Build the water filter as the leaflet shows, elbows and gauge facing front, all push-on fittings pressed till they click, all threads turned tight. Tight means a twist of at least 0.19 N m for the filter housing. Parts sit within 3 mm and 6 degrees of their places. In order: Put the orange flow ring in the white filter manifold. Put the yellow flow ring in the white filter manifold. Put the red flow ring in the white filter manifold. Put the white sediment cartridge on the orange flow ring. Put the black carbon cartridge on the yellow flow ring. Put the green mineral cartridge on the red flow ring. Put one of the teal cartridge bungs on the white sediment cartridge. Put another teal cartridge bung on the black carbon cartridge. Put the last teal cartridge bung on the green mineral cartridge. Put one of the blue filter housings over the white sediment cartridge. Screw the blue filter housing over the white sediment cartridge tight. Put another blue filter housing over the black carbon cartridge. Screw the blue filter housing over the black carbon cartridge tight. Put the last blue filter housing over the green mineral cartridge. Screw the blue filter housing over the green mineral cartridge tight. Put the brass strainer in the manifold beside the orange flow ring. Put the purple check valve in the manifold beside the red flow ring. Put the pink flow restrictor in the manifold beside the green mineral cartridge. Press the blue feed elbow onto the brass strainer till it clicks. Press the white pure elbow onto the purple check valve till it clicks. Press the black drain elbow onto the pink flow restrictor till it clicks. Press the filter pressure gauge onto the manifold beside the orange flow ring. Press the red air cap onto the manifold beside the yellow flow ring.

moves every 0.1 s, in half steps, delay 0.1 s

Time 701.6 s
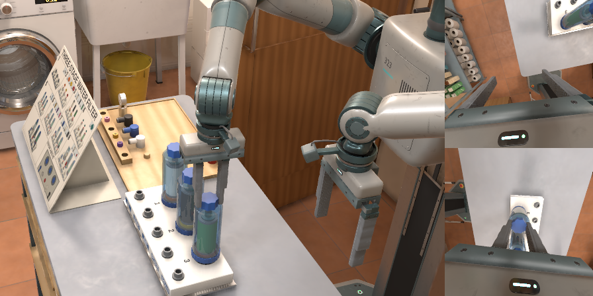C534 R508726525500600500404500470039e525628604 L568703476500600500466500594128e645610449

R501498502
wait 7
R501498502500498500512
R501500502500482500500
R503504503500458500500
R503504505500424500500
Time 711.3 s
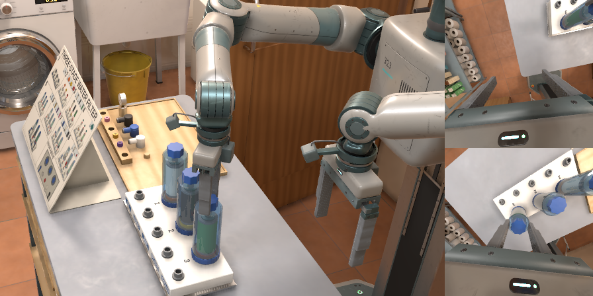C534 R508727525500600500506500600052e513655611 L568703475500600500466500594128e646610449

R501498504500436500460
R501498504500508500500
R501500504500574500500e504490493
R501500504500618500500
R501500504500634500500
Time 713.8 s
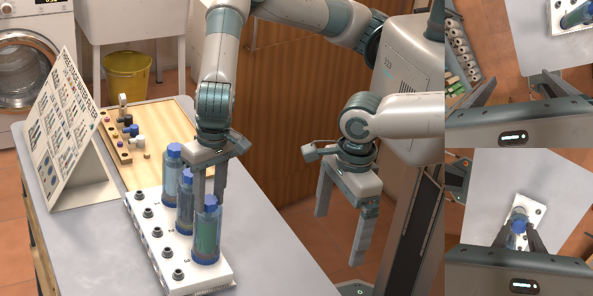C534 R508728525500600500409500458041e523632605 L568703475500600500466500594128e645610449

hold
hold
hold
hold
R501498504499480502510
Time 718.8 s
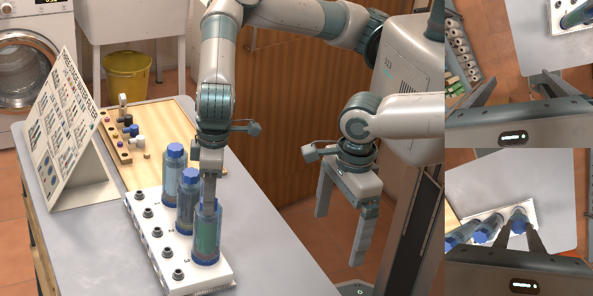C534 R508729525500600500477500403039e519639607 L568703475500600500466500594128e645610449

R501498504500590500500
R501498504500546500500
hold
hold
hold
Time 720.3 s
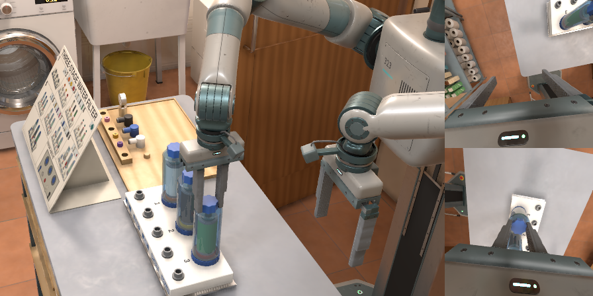C534 R508729525500600500409500459039e522633605 L568703475500600500466500594128e645610449

hold
R501498504
hold
hold
hold
R501466502
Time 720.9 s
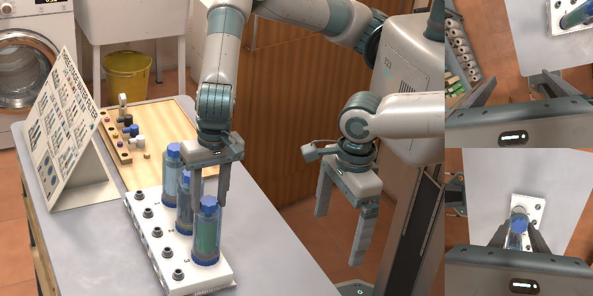C534 R508729525499600500408500460051e523633605 L568703475500600500466500594128e645610449

R497438510
R479424544
R461436582500498500500
R439458616501488498500
R428480634501470498479
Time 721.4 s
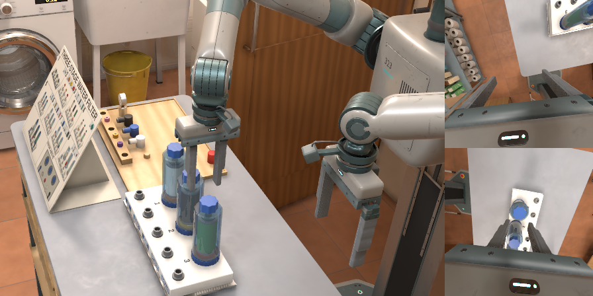C534 R502717536499600500409499458051e521625617 L569703475500600500466500594128e645610449

R424494639501438498500
R424500639500408500500
R427500637500388500500
R429498636500382500500e465562625
R430498634502382501500e463598625
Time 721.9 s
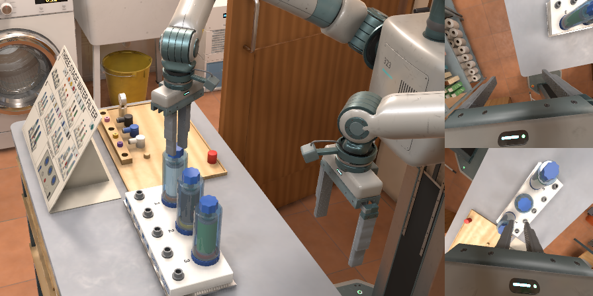C534 R485716566500600499455500411030e513632646 L568703475500600500466500594128e646610449

R428500634501382502500e466624621
R428508632501386502500e477618606
R429514628500390500500e491596593
R435520623500394500500e501566579
R436526619502396501500
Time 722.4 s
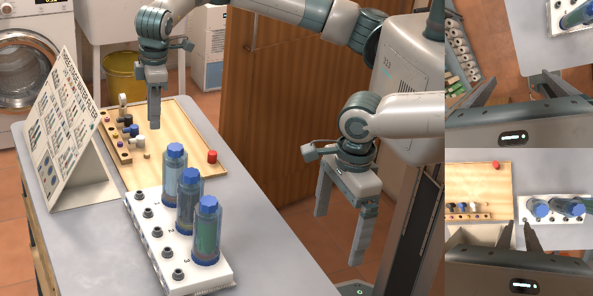C534 R471718592500600499531499405030e509651667 L568703476500600500466500594128e646610449

R438530618501396502500
R436530617501396502500
R436532619499396502500
R436532619500398500500
R435532621500402500500
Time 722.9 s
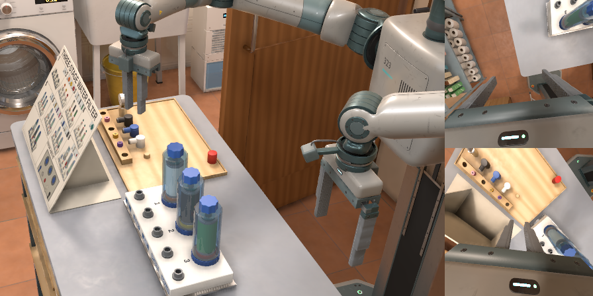C534 R455725621500600499593500462030e512662685 L568703476500600500466500594128e646610449

R432532624501422502500
R431534628501452502500
R436554617501478502500
R447580600
R465612565
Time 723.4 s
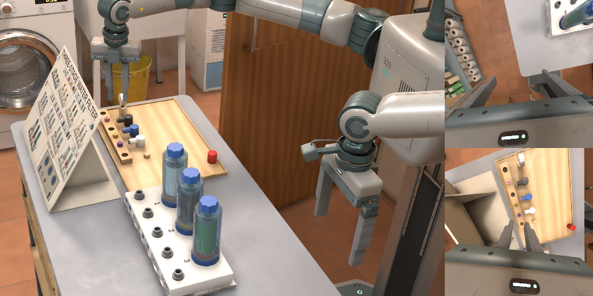C534 R440736647500600499600500498030e514668691 L568703476500600500466500594128e646610449

R483634533e493560488
R495632509e494558484
R502614501
R502574499
R504536499
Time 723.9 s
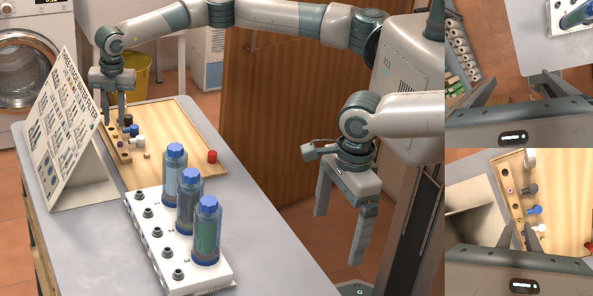C534 R438762651500600500600500498030e513680689 L568703476500600500466500594128e646610449

R502508499
hold
hold
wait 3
R503496497
hold
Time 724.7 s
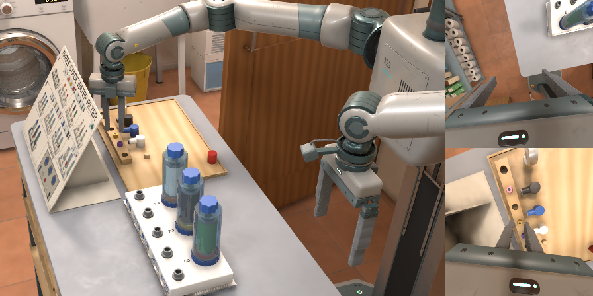C534 R438764651500600500600500498030e513681689 L568703476500600500466500594128e646610449

hold
hold
R506510502501498498500
R508520502
R508530502
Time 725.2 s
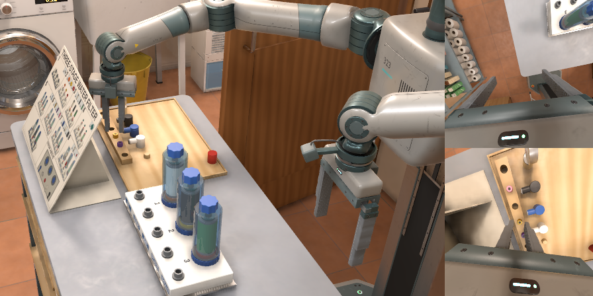C534 R438765651500600500600500499030e513681689 L568703476500600500466500594128e646610449

R503532503
R501522502
R502510501
hold
R504498499500500500479
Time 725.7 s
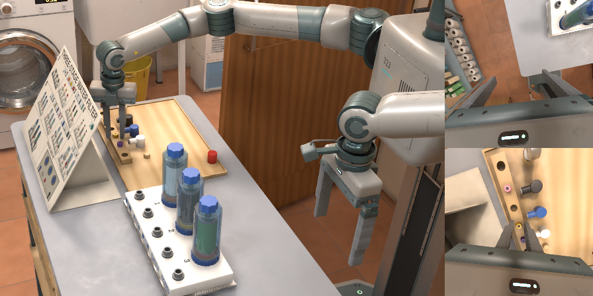C534 R438770651501600500600499499030e513684688 L568703476500600500466500594128e646610449

hold
R502498501
hold
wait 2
R502468501
R502436501
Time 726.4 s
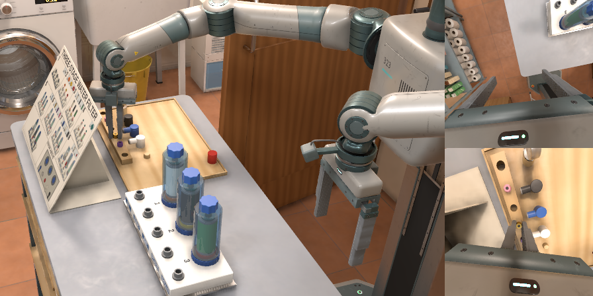C534 R438770651501600500600499499016e513684688 L568703476500600500466500594128e646610449

R502394501
R504370501
R505354497500502500500
R508356488500506500500
R520388450500522500500
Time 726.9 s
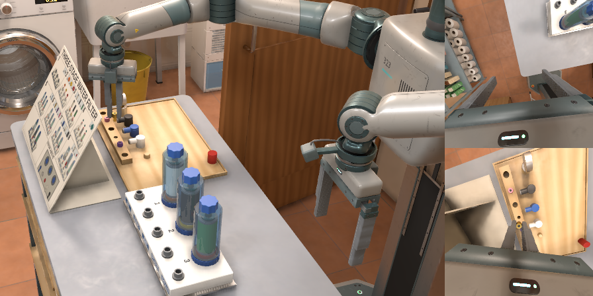C534 R438745651500600500600500498016e514671691 L568703476500600500466500594128e646610449

R534430408501540498500e487464463
R547468376501554498500e481474449
R551488363501562498500e479486440
R554500359500564500500
R554510359500564500500
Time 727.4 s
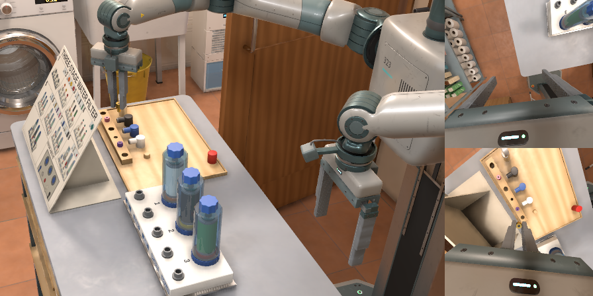C534 R445733631500600500595500469016e511665685 L568703476500600500466500594128e645610449

R552522363500562500500
R552534365498562499500
R551542367498562499500
R549544366498562501500
R548550370500560500500
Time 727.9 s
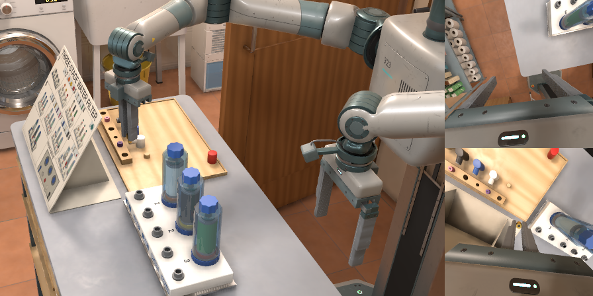C534 R457740598501600500566500425016e506668665 L568703476500600500466500594128e646610449

R546558380500554500500
R534566416500540500500
R521570456e498532456
R508550486498508501500e500524484
hold
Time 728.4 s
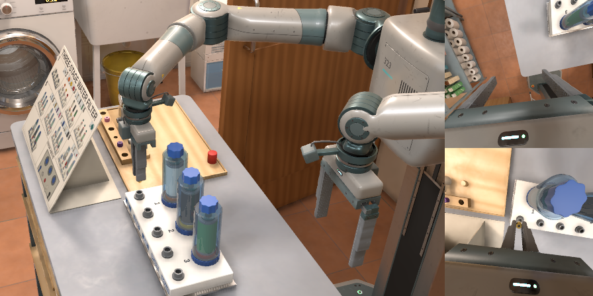C534 R464754577501600501540500408016e505675651 L568703475500600500466500594128e646610449

hold
hold
hold
R498504501
R496510501
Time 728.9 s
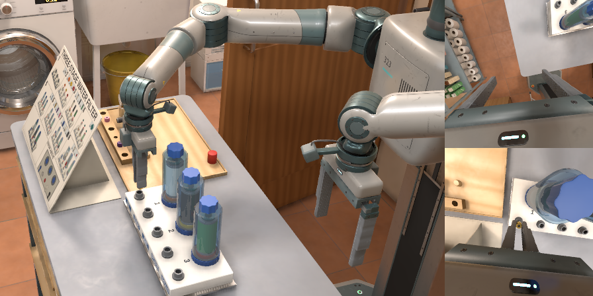C534 R465755577500600500540500408016e505675652 L568703476500600500466500594128e646610449

R496510501
R500504500499500502500
R502500501
hold
hold
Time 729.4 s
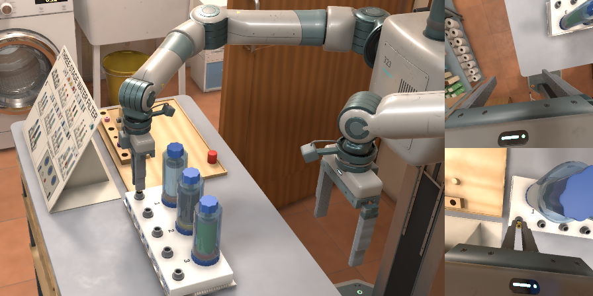C534 R464757577500600500540500408016e505676651 L568703475500600500466500594128e646610449

hold
hold
R501498504
hold
R501498504
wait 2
R501508502
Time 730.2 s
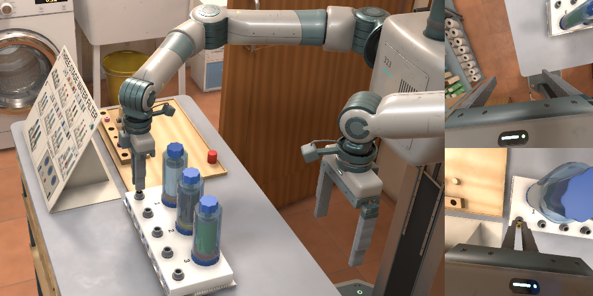C534 R464757577500600500540500408016e505676651 L568703475500600500466500594128e646610449

R504518501
R504524501
R502522501
R501514502
hold
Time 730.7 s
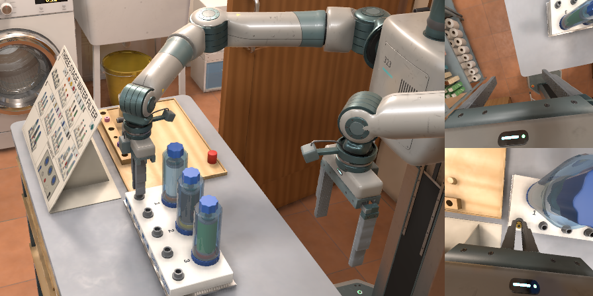C534 R464762577500600500540500408016e505679651 L568703475500600500466500594128e646610449

hold
hold
R502500501500500500511
hold
hold
hold
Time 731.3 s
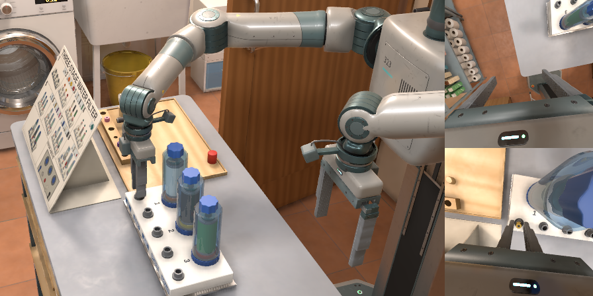C534 R464762577500600500540500408027e505679651 L568703475500600500466500594128e646610449

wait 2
R501468502
R502442507500496500500
R507424529500470500500
R511430557500440500500
R514454583500412500500
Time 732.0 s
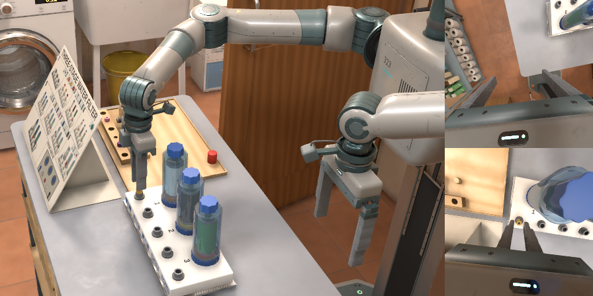C534 R464755578500600500544500410027e505675653 L568703475500600500466500594128e646610449

R515480597500396500503
R512502601501386498500
R505512601501384498500
R500514598502382499500
R492514595502382501500e518504569
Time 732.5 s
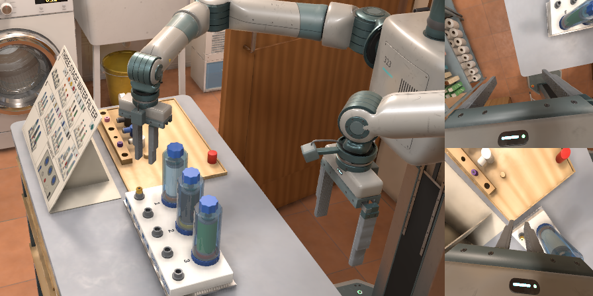C534 R466750600500600500597500475030e508673676 L568703476500600500466500594128e645610449

R485514591500382500500e517502559
R475514589500384500500
R466514584501384498500
R459512580500386500500
R452512576502388501500
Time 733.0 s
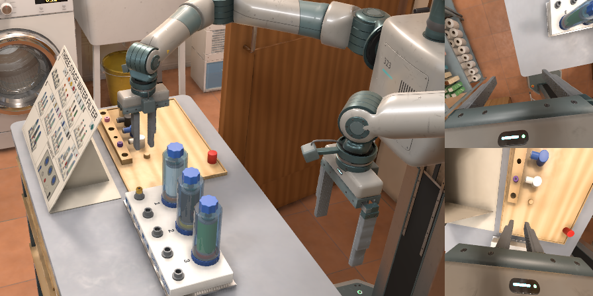C534 R461754620500600500580500560030e512674688 L568703476500600500466500594128e646610449

R447512572502392501500
R441514569502394501500
R438514568500394500500
R444522559499404502500
R456536546499424502500
